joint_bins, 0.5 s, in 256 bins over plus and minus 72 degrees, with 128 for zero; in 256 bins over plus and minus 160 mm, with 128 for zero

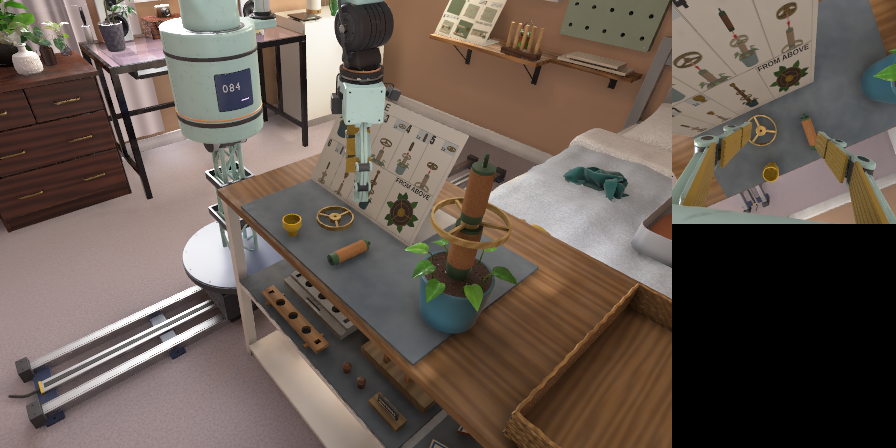R joints 0 50 115 0 16 121, 727 -2 174, 0 0 -100, 85 -53 0, 123. Torso joints 317. Camera 1377 -596 698, -62 51 -60, 62 78 2

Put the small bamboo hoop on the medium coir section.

127 138 141 125 105 123 178 128
